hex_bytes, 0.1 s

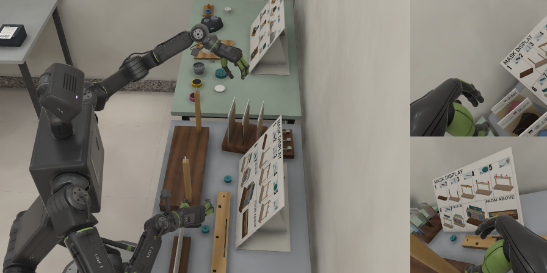R -78 1371 1051, 6 53 85, 99 4 -10, 59, tips 15 10 124, 24 83 126, 6 84 125, -10 40 66, -21 39 60. L 84 1199 1539, 31 94 -14, -86 34 38, 37, tips 15 -21 125, 24 -73 126, 7 -72 125, -10 -40 66, -22 -39 60. Base. Camera 1508, -3 71 71, 100 4 0

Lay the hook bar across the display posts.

79986C7EB7F972A7ED6198008008008008008008008008008008008008008008008008008008008008009E8800800800800800800800800800800800800800800800800800800
